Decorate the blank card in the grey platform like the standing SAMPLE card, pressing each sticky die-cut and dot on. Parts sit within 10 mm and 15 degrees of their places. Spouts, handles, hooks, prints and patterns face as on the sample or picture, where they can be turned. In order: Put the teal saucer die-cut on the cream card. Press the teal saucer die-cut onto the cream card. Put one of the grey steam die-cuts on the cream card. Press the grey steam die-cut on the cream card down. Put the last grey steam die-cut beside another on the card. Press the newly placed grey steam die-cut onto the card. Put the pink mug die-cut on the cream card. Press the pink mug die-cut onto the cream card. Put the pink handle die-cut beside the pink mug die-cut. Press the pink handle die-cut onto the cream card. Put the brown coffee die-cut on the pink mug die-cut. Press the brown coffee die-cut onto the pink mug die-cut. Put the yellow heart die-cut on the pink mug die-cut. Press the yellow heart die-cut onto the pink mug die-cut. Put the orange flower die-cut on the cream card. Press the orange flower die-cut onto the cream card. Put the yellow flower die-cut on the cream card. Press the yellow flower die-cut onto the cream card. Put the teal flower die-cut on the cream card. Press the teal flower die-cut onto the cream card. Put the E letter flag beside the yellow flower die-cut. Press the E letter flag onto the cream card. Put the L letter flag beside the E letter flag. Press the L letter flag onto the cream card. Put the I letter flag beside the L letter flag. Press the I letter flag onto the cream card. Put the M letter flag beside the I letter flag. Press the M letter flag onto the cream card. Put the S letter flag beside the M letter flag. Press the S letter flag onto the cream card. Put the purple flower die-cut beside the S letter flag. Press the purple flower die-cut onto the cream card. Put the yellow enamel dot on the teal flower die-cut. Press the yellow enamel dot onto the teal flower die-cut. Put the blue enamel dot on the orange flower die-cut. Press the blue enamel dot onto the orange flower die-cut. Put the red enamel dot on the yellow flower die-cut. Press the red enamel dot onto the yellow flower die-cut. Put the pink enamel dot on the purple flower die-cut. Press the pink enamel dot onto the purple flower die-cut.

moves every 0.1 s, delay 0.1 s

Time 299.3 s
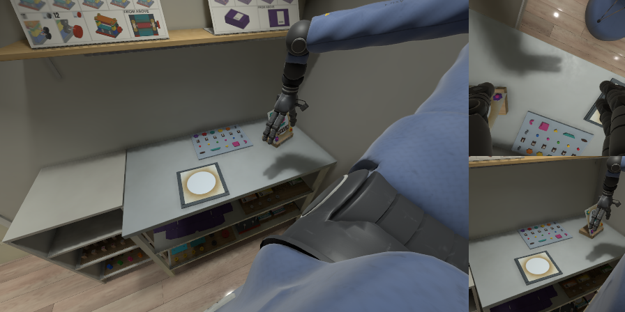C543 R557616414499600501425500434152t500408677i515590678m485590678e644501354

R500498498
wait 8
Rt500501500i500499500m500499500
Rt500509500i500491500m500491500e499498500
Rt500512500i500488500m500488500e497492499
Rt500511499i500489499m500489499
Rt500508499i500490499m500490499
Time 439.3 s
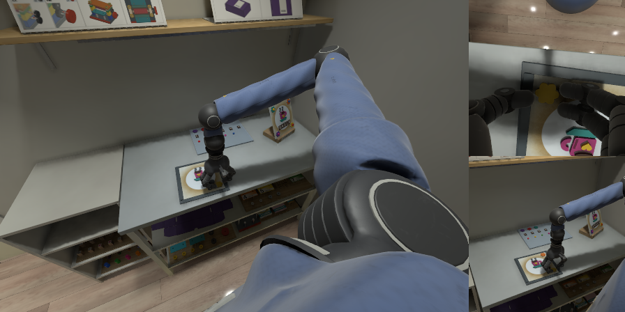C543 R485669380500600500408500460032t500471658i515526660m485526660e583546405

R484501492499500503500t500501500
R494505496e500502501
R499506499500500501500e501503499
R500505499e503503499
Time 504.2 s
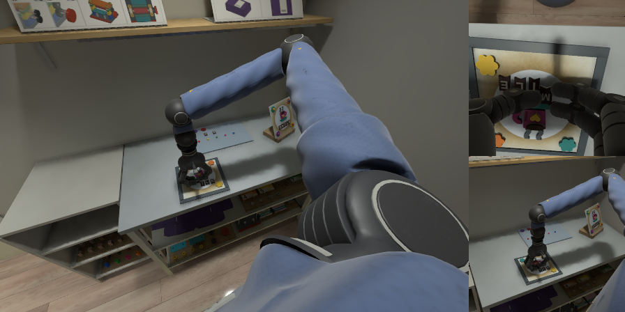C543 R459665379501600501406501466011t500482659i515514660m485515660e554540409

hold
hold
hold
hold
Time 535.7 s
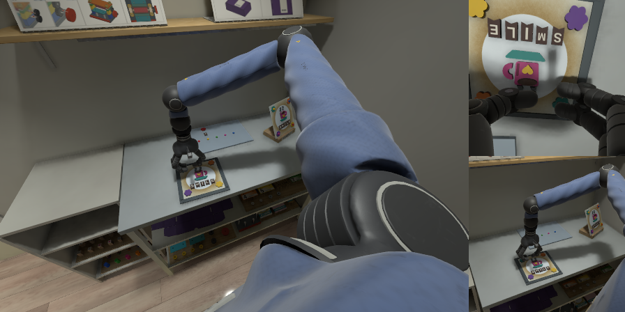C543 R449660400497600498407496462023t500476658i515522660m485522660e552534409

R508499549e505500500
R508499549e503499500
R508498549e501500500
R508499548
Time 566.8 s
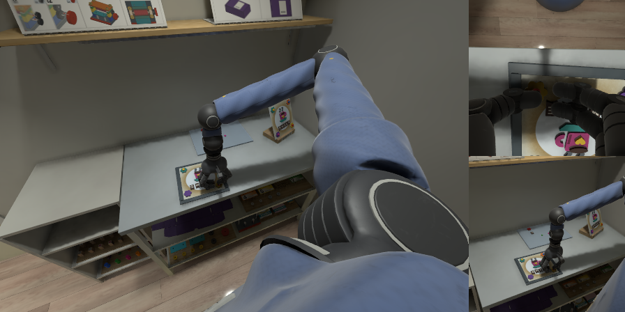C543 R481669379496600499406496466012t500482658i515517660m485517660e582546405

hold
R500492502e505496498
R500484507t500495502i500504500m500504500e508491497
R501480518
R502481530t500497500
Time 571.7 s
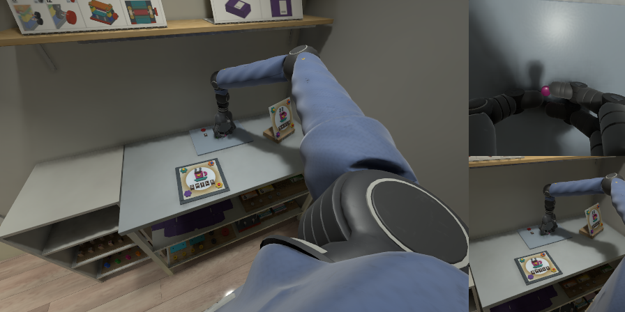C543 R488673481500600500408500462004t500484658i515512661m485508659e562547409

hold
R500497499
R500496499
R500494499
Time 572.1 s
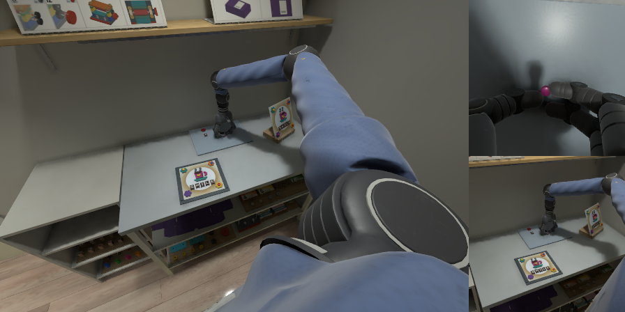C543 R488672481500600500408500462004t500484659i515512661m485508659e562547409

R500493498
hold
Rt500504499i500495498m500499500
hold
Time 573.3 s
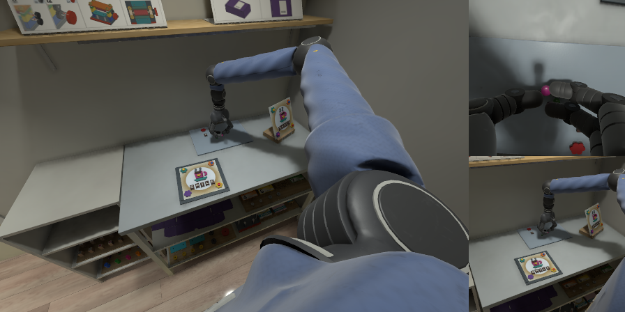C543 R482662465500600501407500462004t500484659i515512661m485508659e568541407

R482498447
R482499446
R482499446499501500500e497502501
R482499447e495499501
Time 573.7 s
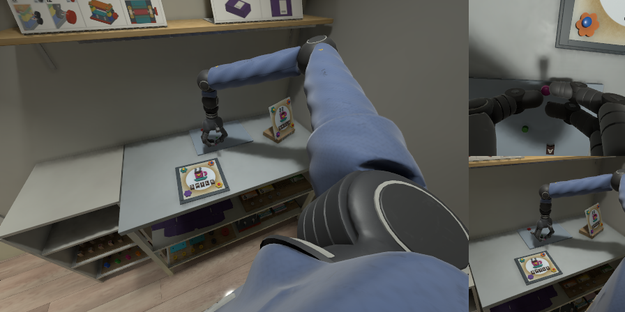C543 R475661443500600501407500463004t500484659i515512661m485508659e572540407

R482499446
R482499446
R482498447499501500500
R482499448e485502503
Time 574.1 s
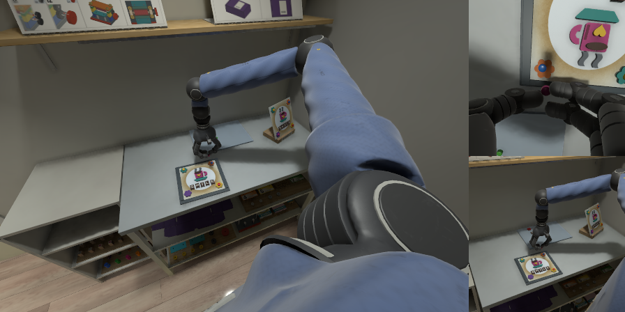C543 R467661420500600501407500464004t500484659i515512661m485508659e569540407

R482499448e480499502
R482498447e478500502
R482499446499501500500e478503503
R482498448e474502502
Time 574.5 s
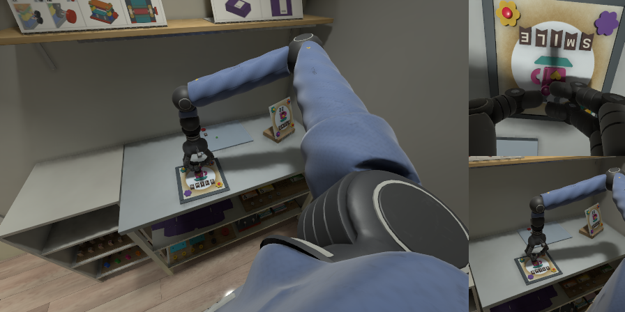C543 R459661397500600501406500465004t500484659i515512661m485508659e561539409

R482500448e472503502
R485501454500500500500
R487502461
R490508470499501500500
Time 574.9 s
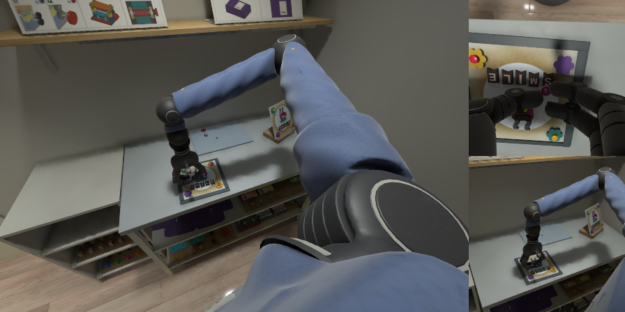C543 R452662376500600501406500466004t500484659i515512661m485508659e549540410

R493509480
R497506490
R499501496
hold
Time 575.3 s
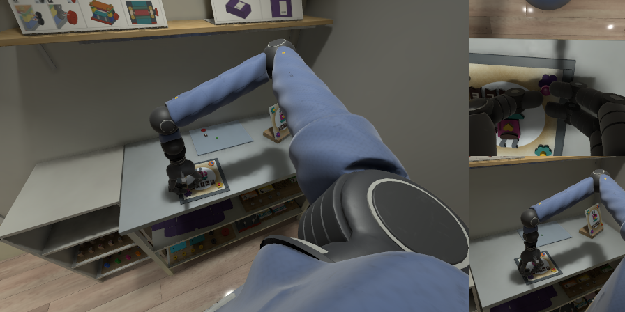C543 R450666369500600500406500466004t500484659i515512661m485508659e542543410

hold
R498502498
R497507497
R498509498
R499507498
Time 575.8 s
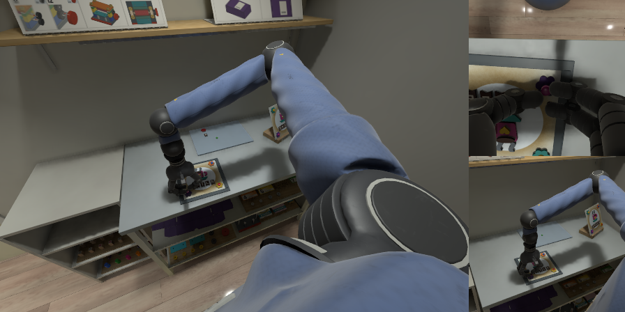C543 R449668369500600500406500466004t500484659i515512661m485508659e541544410

R500505498
R500503499t500501499i500497498
Rt500501500i500499499
Rt500499500i500501500m500501500
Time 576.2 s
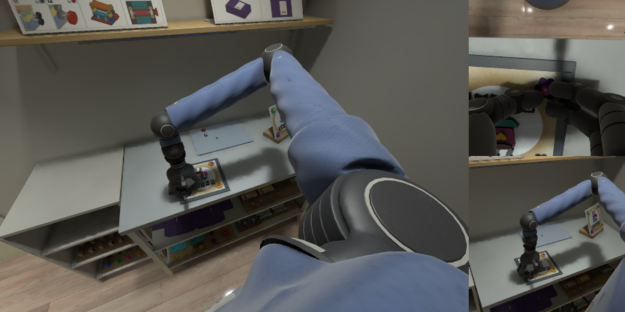C543 R449670369500600500406500466004t500483659i515512661m485508659e540546410

Rt500498500i500503500m500503500
Rt500496500i500504500m500504500
Rt500498500i500505500m500507501
R500499498i500503500
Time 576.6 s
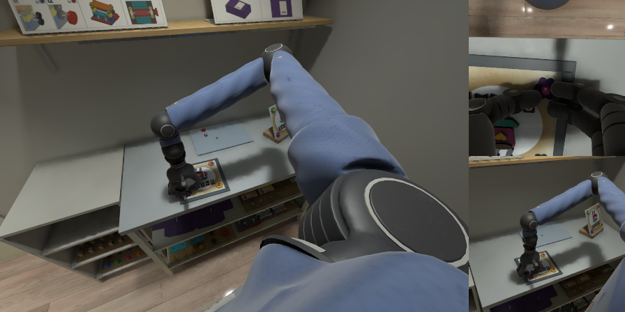C543 R449670369500600500406500466010t500481659i515515661m485512659e541546410

hold
Ri500500499m500502500
hold
Rt500501500
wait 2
R500492499
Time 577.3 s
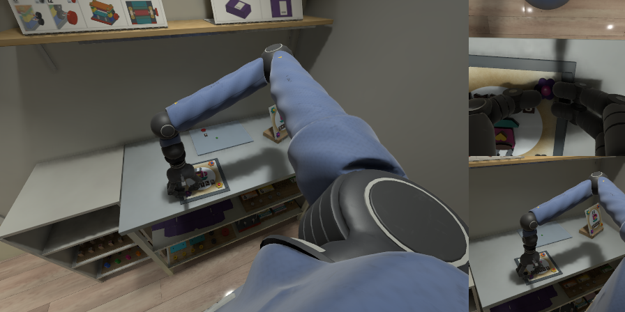C543 R449671369500600500406500466013t500481659i515517660m485517660e540546410

R499488498
R495490493500500502500
R491497488499500504500
R493502491499500504500
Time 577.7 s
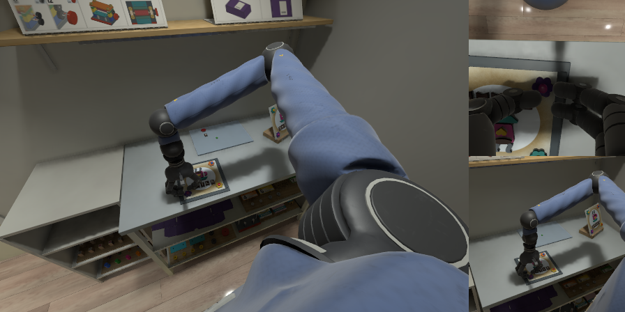C543 R447667367498600499406498466013t500482659i515517660m485517660e541545410

R497505496
R500505498
R500505498
R500503499
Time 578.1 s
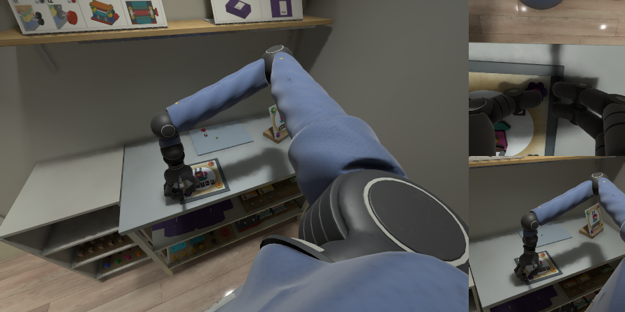C543 R446669366495600499406495466013t500482658i515517660m485517660e541547410

hold
hold
R500494500
R501485502t500494502i500505500m500505500
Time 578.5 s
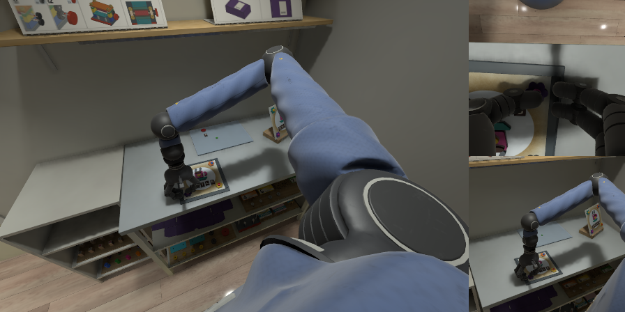C543 R446670366495600499406495466012t500482658i515517660m485517660e541547410

R504476506500500499500t500486502i500513500m500513500
R508471512t500481504i500520506m500521506
R512469520500500499500t500481512i500520516m500520516
R515469527501500498500t500474516i500524516m500524516e526483498
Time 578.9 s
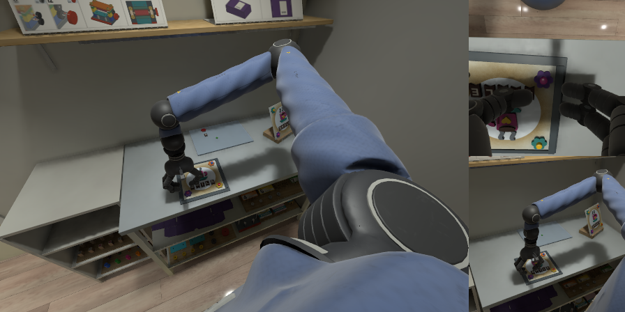C543 R449659370496600499406496466045t500466662i515533664m485533664e546543410

R517470531i500515509m500515509e526480496
R516471531501500498500i500511504m500511504e525482496
R515474528500500498500m500506501e519476494
R512477523500500498500i500504501e512467493
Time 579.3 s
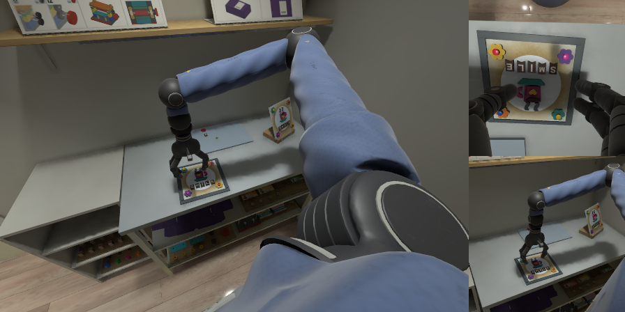C543 R456647384498600499406498466088t500443678i515553678m485553678e557534408

R510481519e510470493
R508485513501500499500e507482495
R505492507501500499500
hold
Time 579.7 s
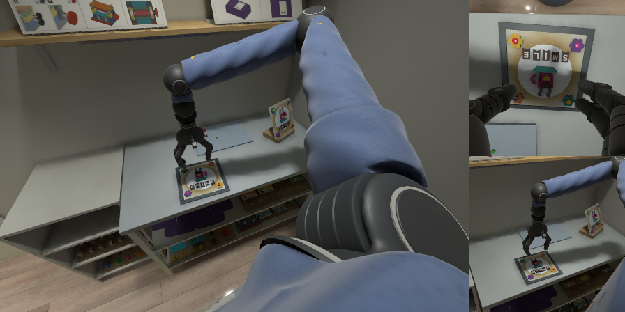C543 R460640392500600500406499466090t500443677i515555678m485556678e562522406

hold
R499498498
hold
hold
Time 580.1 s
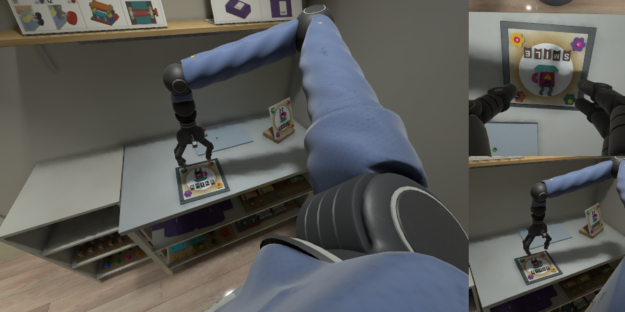C543 R460640392500600500406500466090t500443677i515555678m485556678e562522405

hold
hold
hold
hold
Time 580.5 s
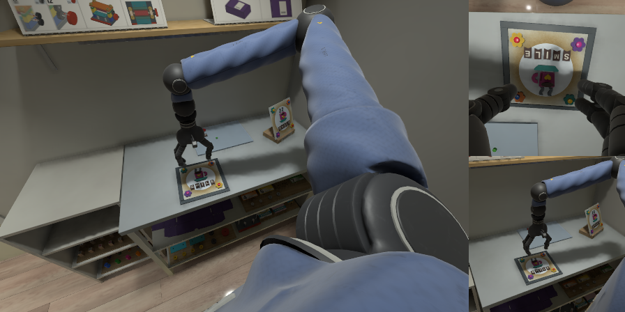C543 R460640392500600500406500466090t500443677i515555678m485556678e562522406

hold
hold
hold
hold
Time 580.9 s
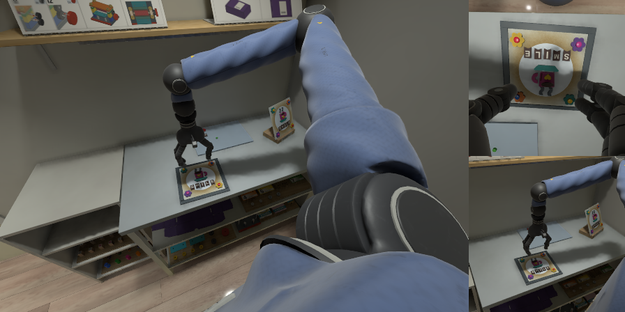C543 R460640392500600500406500466090t500443677i515555678m485556678e562522406

done
